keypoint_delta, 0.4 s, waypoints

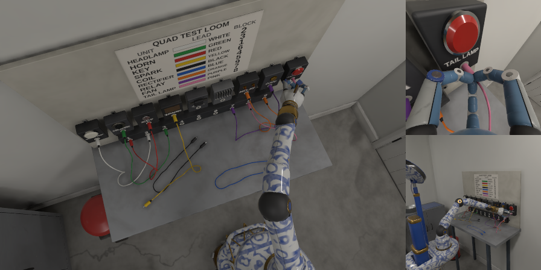R 391 1043 577, 35 40 84, 76 40 -51, 2, tips 0 -8 129, 9 3 132, -9 3 132. Base. Camera 1225, 0 95 32, 100 0 0

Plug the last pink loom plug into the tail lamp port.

R497495486480489513520510487t500486504i510507501m490508501
